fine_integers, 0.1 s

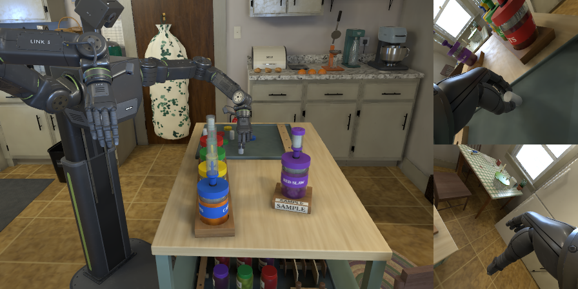R 478 -308 1185, 0 0 -100, 79 -62 0, 81, tips 13 -10 103, 18 89 104, 3 90 105, -11 90 102, -24 88 86. L 453 358 902, 0 0 -100, -56 83 0, 18, tips 12 -23 105, 20 -53 106, 5 -54 106, -8 -34 56, -18 -33 50. Base. Camera 1059 -750 1447, -51 77 -39, 84 54 -2
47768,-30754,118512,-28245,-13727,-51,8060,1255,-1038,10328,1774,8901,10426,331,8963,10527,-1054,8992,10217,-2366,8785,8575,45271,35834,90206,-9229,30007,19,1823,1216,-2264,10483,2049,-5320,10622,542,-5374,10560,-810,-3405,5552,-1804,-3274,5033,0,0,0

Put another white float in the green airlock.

47761,-30766,118510,-28246,-13728,-56,8060,1252,-1034,10329,1776,8898,10428,330,8961,10529,-1056,8989,10218,-2367,8783,8577,45256,35790,90144,-9229,30009,28,240,1317,-2355,10484,1998,-5075,10522,542,-4953,10554,-810,-3406,5556,-1752,-3270,5014,1,-3,2
